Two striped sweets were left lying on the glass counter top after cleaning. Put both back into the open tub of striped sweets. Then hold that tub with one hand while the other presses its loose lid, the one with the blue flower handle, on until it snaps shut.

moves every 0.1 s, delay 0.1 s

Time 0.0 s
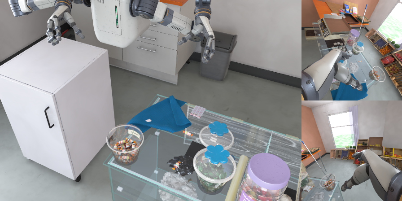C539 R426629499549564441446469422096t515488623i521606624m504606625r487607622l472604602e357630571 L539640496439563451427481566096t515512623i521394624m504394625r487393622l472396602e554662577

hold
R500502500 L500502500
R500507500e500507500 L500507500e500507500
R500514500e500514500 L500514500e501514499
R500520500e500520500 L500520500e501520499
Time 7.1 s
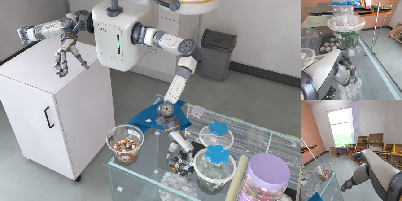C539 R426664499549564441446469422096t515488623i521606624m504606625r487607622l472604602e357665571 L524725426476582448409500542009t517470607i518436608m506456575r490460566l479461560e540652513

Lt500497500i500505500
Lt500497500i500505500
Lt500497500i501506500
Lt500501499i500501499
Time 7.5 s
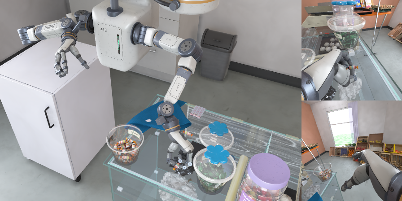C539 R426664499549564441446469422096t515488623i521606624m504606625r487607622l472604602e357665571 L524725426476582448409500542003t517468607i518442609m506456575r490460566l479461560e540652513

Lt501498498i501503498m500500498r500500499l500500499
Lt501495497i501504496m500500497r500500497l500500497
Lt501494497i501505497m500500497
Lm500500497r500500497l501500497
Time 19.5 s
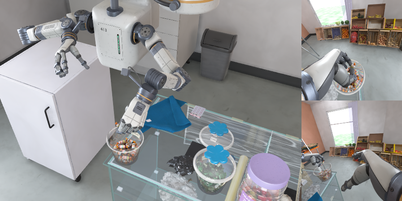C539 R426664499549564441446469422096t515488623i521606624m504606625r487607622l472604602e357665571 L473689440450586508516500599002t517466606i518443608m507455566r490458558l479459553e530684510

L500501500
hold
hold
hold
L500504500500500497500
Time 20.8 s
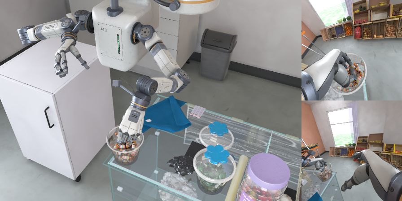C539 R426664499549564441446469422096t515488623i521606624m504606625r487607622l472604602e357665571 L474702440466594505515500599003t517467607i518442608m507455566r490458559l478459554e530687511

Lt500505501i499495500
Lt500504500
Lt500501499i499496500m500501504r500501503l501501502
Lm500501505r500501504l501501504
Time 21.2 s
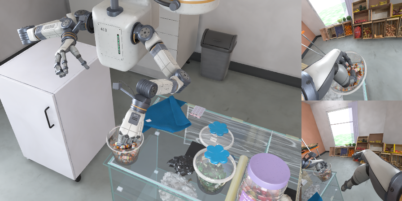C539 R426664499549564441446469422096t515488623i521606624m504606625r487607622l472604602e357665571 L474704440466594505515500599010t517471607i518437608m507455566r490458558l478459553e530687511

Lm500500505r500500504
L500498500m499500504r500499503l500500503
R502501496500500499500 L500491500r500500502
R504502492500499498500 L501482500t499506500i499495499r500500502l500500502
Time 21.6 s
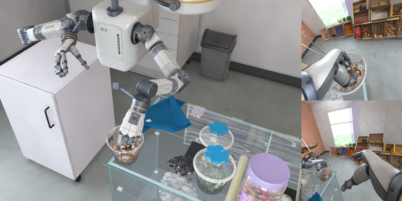C539 R426664498550564441446469422096t515488623i521606624m504606625r487607622l472604602e357665571 L474703440466594505515500599010t517471606i517435608m506456573r490459563l479460557e530687511

R507506487500499497500 L507474502500498500500t498514504i498483504m500500501
R508511483501499497500 L517472505500496501500t498518512i497476516r500501501
R511516480501498495500 L533481508500493503500t499524517i499470516r500501501l500501501
R512519477500498494500 L544493511500491503500t500528511i500479508
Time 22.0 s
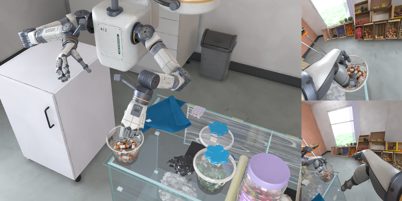C539 R429667493553562442446472421096t515488623i521606624m504606625r487607622l472604602e359667568 L477693441465594504512501599031t516484612i515418617m506456574r490459565l479460559e531683510

R510518480500498494500 L542499511500492503500i501488499
R508515483501498495500 L535500510500494503500t500510499e533485527
R507513485500498496500 L531501508500494502500e531476527
R507512487500499496500 L529501507500494502500e525478525
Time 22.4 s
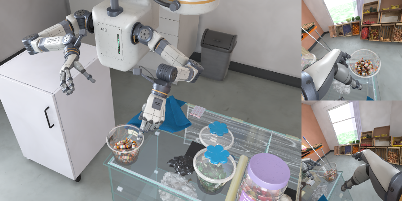C539 R433674485560558445447477419096t515488623i521606624m504606625r487607622l472604602e362674564 L494691445461592499501502600068t516511623i515399625m506456574r490460566l478461560e546679521

R506510489500499496500 L524500506500495502500t500501500e515493519
R505509490500499496500 L520501506500496501500e505511511
R504509491501499497500 L520502506500496501500e499524508
R505508491501499497500 L521501506500495501500e497525507
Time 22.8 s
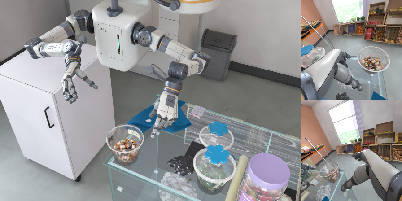C539 R436678480564554446447480417096t515488623i521606624m504606625r487607622l472604602e365678562 L504691447459591495494503600070t515512623i515399625m506456574r490460566l478461560e553676529

R507512487500498496500 L528501508500494502500
R509518481500498494500 L540502510500491503500
R512522477501497492500 L550504513500489504500
R513522476501497491500 L551504514500488504500
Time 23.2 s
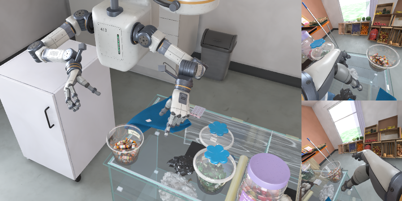C539 R440685472570549449449485416096t515488623i521606624m504606625r487607622l472604602e370684560 L519692451455589489481503598070t515512623i515399625m506456574r490460566l478461560e551691536

R512523476501497492500 L551504515499488503500
R513523476501497492500 L551504514499489503500
R513523476501497492500 L552504514500489503500
R513522477501498493500 L550504513500489503500
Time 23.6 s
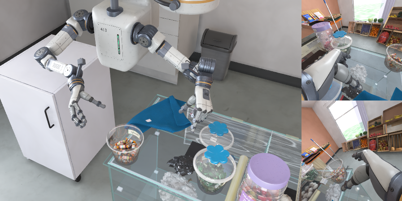C539 R446694462579541453452493413096t515488623i521606624m504606625r487607622l472604602e378689556 L541693457453586480465502594070t515512623i515399625m506456574r490460566l478461560e550698542

R512520479501498494500 L550505514500490503500
R511518482500498495500 L549506514500491503500
R510515484500499496500 L545506512499492503500
R508512487500499496500 L538505510499493502500
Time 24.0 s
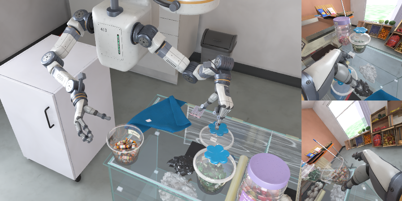C539 R451702454583535456454497411096t515488623i521606624m504606625r487607622l472604602e385691552 L560695463452584474453501588070t515512623i515399625m506456574r490460566l478461560e550699545

R507509490 L529505508500495501500
R505506494501500499500 L519505505500496501500
R504504497501500499500 L511504502
R501501498
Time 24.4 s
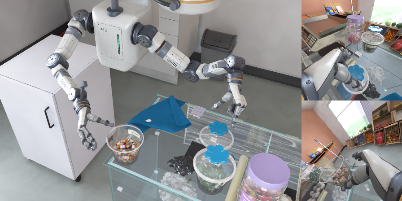C539 R454706450585531457455500411096t515488623i521606624m504606625r487607622l472604602e391691550 L573697466451582469446500584070t515512623i515399625m506456574r490460566l478461560e551699546

hold
hold
hold
Rt500499500i500502500
Rt500493497i500508496m500504498r500502499
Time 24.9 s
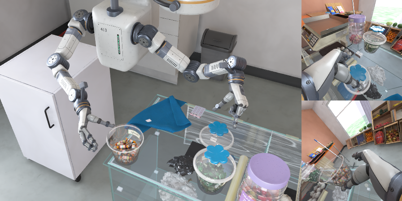C539 R454706449585531457455500411096t515488623i521606624m504606625r487607622l472604602e391691550 L574697466452582469446500584070t515512623i515399625m506456574r490460566l478461560e551698546

Rt500485492i500515492m500513493r500509495l500505497
Rt501481488i500519487m500519487r500517489l499512491
Rt500483486i500518486m500518486r500518487l499515488
Ri500512489m500512490r500511491l498514486
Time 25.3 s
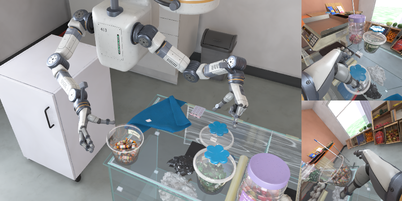C539 R454706449585531457455500411096t516470613i521622616m504622615r487620614l471613596e391691550 L574697466452582469446500584070t515512623i515399625m506456574r490460566l478461560e551698546

Ri500506494r500508493
Rl499506493
hold
Rl499503496
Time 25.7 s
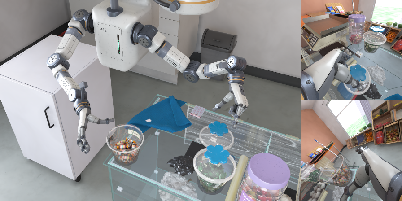C539 R454706449585531457455500411096t515464606i521630607m504631608r487631605l470623586e391691550 L574697466452582469446500584070t515512623i515399625m506456574r490460566l478461560e551698546

hold
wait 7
L497508499t500494501i500503500
L494516497
L491522495500499500500t500494501
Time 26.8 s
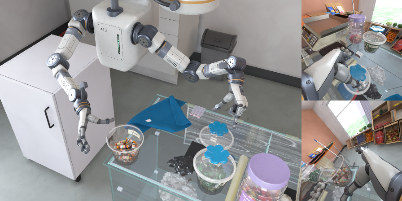C539 R454706449585531457455500411096t515464606i521630607m504631608r487631604l470623586e391691550 L573700466452582469446500584065t515510624i515403626m506456574r490460566l478461560e550700546

L491523494t500489503i500506501m500500499r500500499l501499499
L493519496t500498500i500496498m500500501r500500501l501500500
L496513498t500488503i500507501m500500499r500500499l500500499
L498506499t500471501i501525500m500500497r500500497l500500498
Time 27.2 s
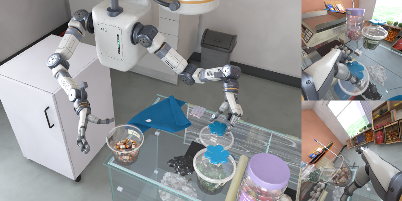C539 R454706449585531457455500411096t515464606i521630607m504631608r487631604l470623586e391691550 L570708464452582468445500583053t516501626i515409628m506457574r490460566l479461559e547705548

Lt502454496i503542495
L500501500t502457495i503537494m500500497r500500497l501499497
Lt503456494i503538493m500500497r500500497
Lt503457493i503541491m500500497l501499498
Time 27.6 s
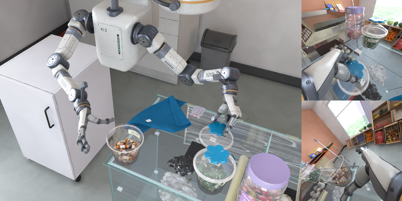C539 R454706449585531457455500411096t515464606i521630607m504631608r487631604l470623586e391691550 L569709464452582468445500583041t515492627i516417629m506456570r490460562l479460556e547705548

Li503542491m500500497r500500497l500500498
Lt503457493m500500497l500500498
Lm500500497r500499497l500500498
Lm500500497l500499498
hold
R501500499t500504504i500494505m500494504r500495504l501497503 L500499500m500499498r499499499l500499499
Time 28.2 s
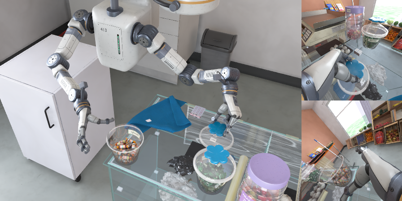C539 R454706449585531457455500411096t515464606i521630607m504631608r487631604l470623586e391691550 L570709464452582469445500583041t515492627i516417629m506456564r491459557l479459552e547705548

R508500494500498500500t500504505m500494505 L500490500
R517499489500496500500t500504504i500494504r500495504 L498480499
R526499486500494500500t500503503i500497502m500497503r500497503 L490469496500500500500r500499499l500499499
R531501485500494500500t500501500i500499501m500499500 L481461494500500499500
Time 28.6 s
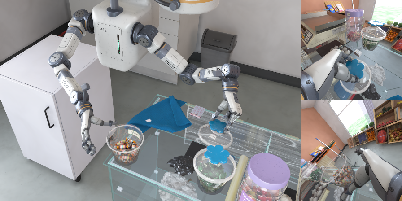C539 R461706446588531462460501408096t515468611i521623612m504625613r487625609l472617592e398684544 L568701463452582468445500583041t515492627i516417629m506455563r490458556l478458551e548702546

R526501487499497501500t500499500m500499501 L470463492501500499500e508485492
R521501490t500500499r500494504l500498502 L460467489501499499500
R514503494t500504502i500498501m500498501 L454472487
R508502496t500505504i500491507m500491507r500492506l500491507 L453475486501500499500
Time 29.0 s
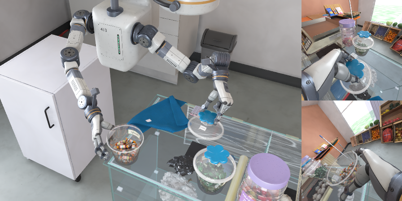C539 R471707441588531465463500407096t515469611i521623613m504623614r487620613l472615594e412678540 L552687459454583469444500583041t515492627i516417629m506455563r490458556l478458551e551696541

R503501497t500510507i500489508m500488508r500489507l500490508 L452478487
R502500499t500509506i500488508m500488508r500490506l500495504 L449479486501499500500
Rt500507504i500493504m500495503r500495503l500498501 L449482486501499500500
Rt500506503m500495503r500497502l500499501 L449483486500499499500
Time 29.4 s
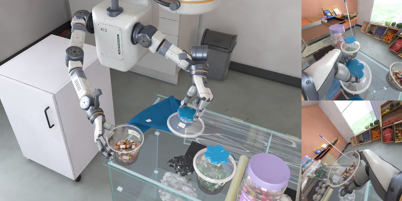C539 R472707441588531464463500407096t515479619i521611622m504611623r488609620l472607601e414677540 L533679453456584470443500582041t515492627i516417629m506455563r490458556l478458551e552689536

Rt500506503m500499500r500497501l500498501 L449485486500500499500e507450487
Rt500499499i500496502m500499500r500495501l500497502 L449487486501500500500e507433491
Rt500502499i500493502m500499499 L449489486501499500500e498422491
Rt500505500i500492502m500498500 L448491485501499500500t504457493r500499500
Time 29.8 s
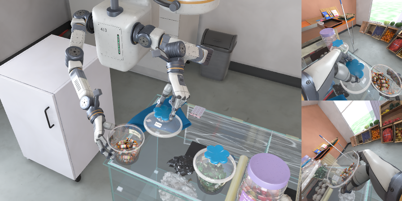C539 R472707441588531464463500407096t515482620i521609623m504609624r488605622l472604603e414677540 L511673447458586470442500582041t515492627i516417629m506455563r490458556l478458551e556667531

Rt500507502 L450492485501499500500
Rt500508503i500495502m500497502r500498500l500498501 L449495485501499500500
L453499486500499500500
Ri499492503m500497501r500498500 L460503488
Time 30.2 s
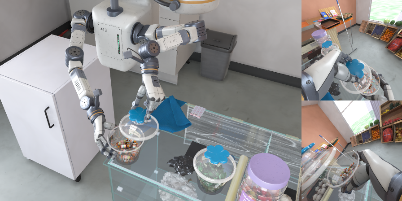C539 R472707441588531465463500407096t515485621i521607623m504606625r488603622l472601604e414677540 L489671441460587471441500581041t516492627i516417629m506455563r490457556l478458551e545636525

Rt500507502i499490504m500497501r500497500l500499501 L473506492
L485508496500500500500
L495506498
L498503499
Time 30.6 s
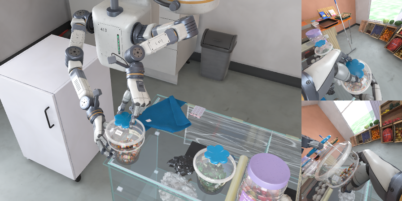C539 R472707441588531464462500407096t515485621i521608623m504602626r488600622l472599605e414677540 L478674438460587471441500580041t516492627i516417629m506455563r490457556l478458551e534629519

hold
Rt500506501i500491503
Ri500492503
Rt499505501
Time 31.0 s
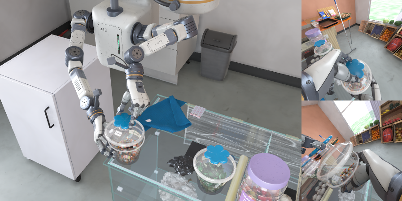C539 R472707441588531464463500407096t516485621i521607624m504602626r488600622l472599605e414677540 L478674438460587471441500581041t516492627i516417629m506455563r490457556l478458551e534629519

Rt499507502i499491503 L500500500
L499504502501500498500
Rt499508502 L499510504502500496500
L499512504502500496500
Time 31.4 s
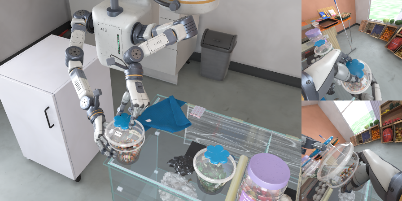C539 R472707441588531464463500407096t515485621i521607624m504602626r488600622l472599605e414677540 L478676439463588472441501581041t516492627i516417629m506455563r490457556l478458551e533629518

Rt500506501i500492503 L500510502
Rt500504501i500493503m500501500 L500509500500500499500
Rt499503500 L500509500
Rt499505501 L500508500
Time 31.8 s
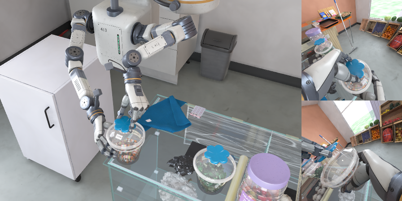C539 R472707441588531465463500407096t515484621i521606624m504603626r488600622l472599605e414677540 L478680440465589472441501581041t516492627i516417629m506455563r490457556l478458551e532629517

Rt499508502i499493503m500499500 L500507500
Rt500509502 L501506500501500500500
Rt500508502i500491503
hold
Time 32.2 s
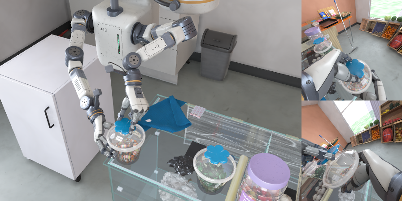C539 R472707441588531464463500407096t515485621i521608623m504602626r488600622l472599605e414677540 L478682440464589473441501581041t516492627i516417629m506455563r490457556l478458551e532630517

hold
L500505500
L500507500
L500509500
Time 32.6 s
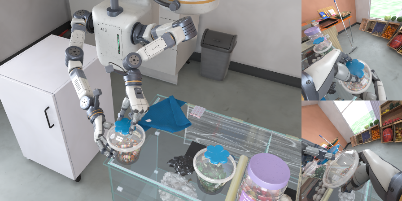C539 R472707441588531465463500407096t515485621i521607624m504602626r488600622l472599605e414677540 L478682440464589472441501581041t517492627i517417629m506455563r490457556l478458551e532630517

L500512500
L500514500
L500516500
L500517500t500456492i502541491
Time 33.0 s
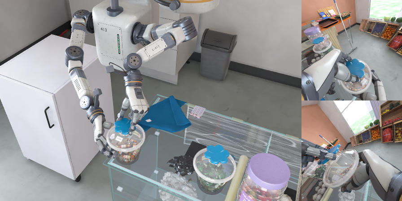C539 R472707441588531465463500407096t515486622i521608623m504602626r488600622l472599605e414677540 L478683440464589472441502581041t518492627i517417629m506455563r490457556l478458551e533630517

L499518500
L499518500
R501501498 L500518500
hold
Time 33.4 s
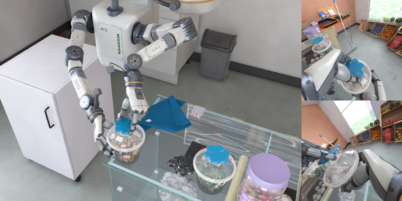C539 R472707441588531465463500407096t515486622i521608623m504602626r488600622l472599605e414677540 L478683440463588472442501581040t518492627i515418628m506455563r490457556l478458551e533631517

hold
Rt500505501 L500512500t500460494i504536494
Rt500504501i500491503 L500508500t499470497i503527497
Rt500503500m500501500 L500504500t498479499i501517499
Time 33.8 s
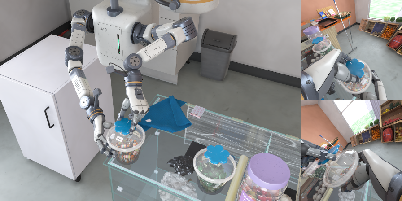C539 R471707441588531465463500407096t515486621i521608624m504602626r488600622l472599605e414677540 L478683440464589473441501581041t518492627i516417628m506455563r490457556l478458551e533630517

L499500500t498485500i501512500
Ri500493503 L500498499t498489500i501509500
Rt501509502i500491503m500499500 L500497499t498493500i500507500
Rt501511503m500498500 L500497500t498495500i500506500
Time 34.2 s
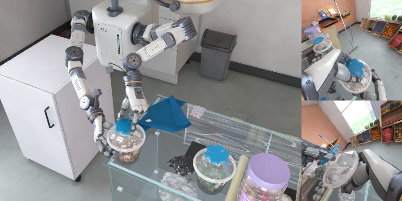C539 R472707441588531465463500407096t515485621i521606624m504603626r488600622l472599605e414677540 L478682440465590473441501581042t517492627i515415628m506455563r490457556l478458551e532630517

Ri499490503 L499497500t499495500
Lt500495500i501506500
Rt500510502 Lt501496500i501505500
hold
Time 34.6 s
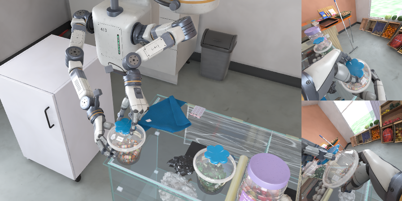C539 R472707441588531464463500407096t516486622i521606624m504602626r488600622l472599605e414677540 L478682440465590473441501581042t516492627i515415628m506455563r490457556l478458551e532629517

Rt500507501i499491503
Rt500504501i499492503 L500500500
L500502500i501504500
Rt500502500i500496501m500500499l500501500 Lt500498500i500502500
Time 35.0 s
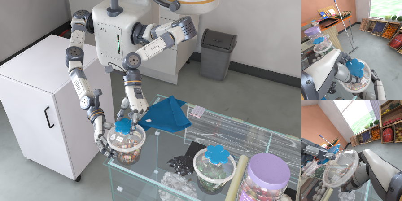C539 R472707441588531464463500407096t516486621i521606624m504602626r488600622l472599605e414677540 L478682439465590473441501581043t517493627i515415628m506455563r490457556l478458551e532630517

Rt500501500i500501500m500501500l500501500 L501502501t499500500i500499500
Rt500499499i500503498m500502500r500502500l500502499 Lt500502500i500498500
Rt500496498i500505498m500504500r500505500l500503499
Rt499493496i500512492m500514493r500516494l500512492 L500501500
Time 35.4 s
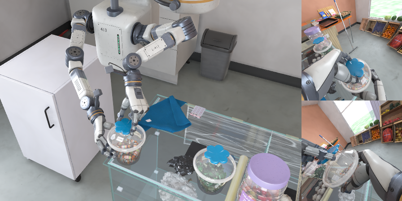C539 R472707441588531464463500407096t516484620i521609622m504604626r488602622l472600605e415677540 L478682440465589473441501581046t517494627i515412627m506455563r490457556l478458551e532630517

Rt501485491i500515489m500519488r500524487l499520485
Rt500487493i500512491m500515490 Li500500501
Rt499493495m500509494
Rt499498498m500504497l499504495
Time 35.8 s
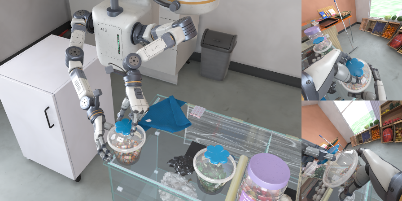C539 R472707441588531464463500407096t516470613i521624612m504622615r488625610l471618591e414677540 L478682440465589473441501581047t517495627i515410628m506455563r490457556l478458551e532630517

Li500503500
hold
Li500503500
R495501502 L500496500
R486501505 L500489500
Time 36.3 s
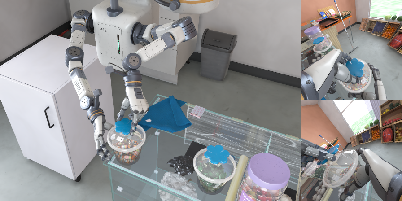C539 R472707441588531464463500407096t515468611i521625612m504625613r488626609l471619591e414677540 L478682440465590473441501581046t517495627i515413628m506455563r490457556l478458551e532630517

R474500510 L500479501
R462498515 L502470504
R457497517 L506468511t500503500i500495500m500501503r500501502l500501501
R460498516 L512472521t499508499i500490499m500501506r500500504l501502504
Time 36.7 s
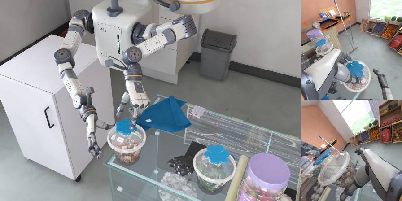C539 R459707446588531464462500407096t515468611i521625612m504625613r488626609l471619591e394682545 L479672441465589473441501581045t517495627i515414628m506455563r490457556l478458551e534627521

R470499513 L516477524t499509498i500489498m500500506r500501504l500501503
R479500509 L514481521t499508498i500492498m500500506r500503504l500502505
R488500505 L510486515m500500505r500502504l500500503
L506489509t499503499i500496499m500500504r500502503l500500503
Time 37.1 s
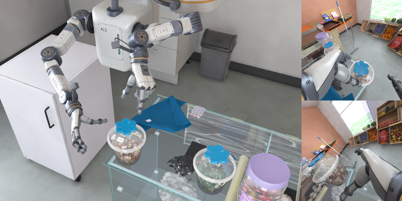C539 R447706451588531464462500407096t515468611i521625612m504625612r488626609l471619591e384682549 L485663450464589473440501580061t516505625i515403626m506456571r490460561l478460556e541628527

R500500500 L504493505r500500502
L502497502500501500500t500501500r500500502
Lt500501500m500500501r500499502l501501502
hold
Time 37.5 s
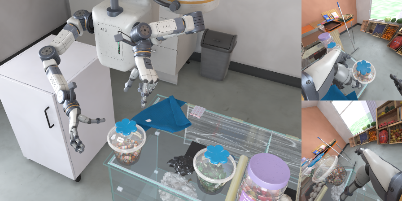C539 R446706451588531464463500407096t515468611i521625612m504625612r488626609l471619591e384681549 L486660452464589473441501581064t515507624i515399625m506456574r490460564l478460558e542628528

hold
hold
hold
hold
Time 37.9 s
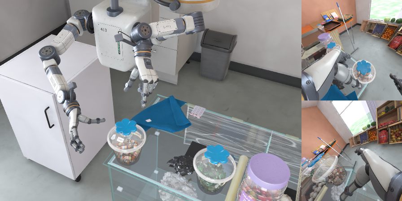C539 R446706451588531465463500407096t515468611i521625612m504625612r488626609l471619590e384681549 L486660452464589473441501581065t515508624i515399625m506456574r490460566l479461560e542628528

hold
hold
hold
hold
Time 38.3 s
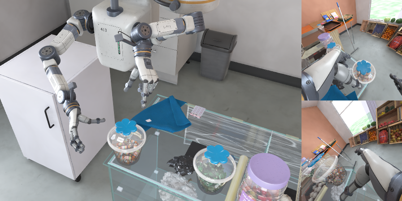C539 R446706451588531464463500407096t515468611i521625612m504625612r488626609l471619590e384681549 L486660452464589473441501581065t515508624i515399625m506456574r490460566l479461560e542628528

done
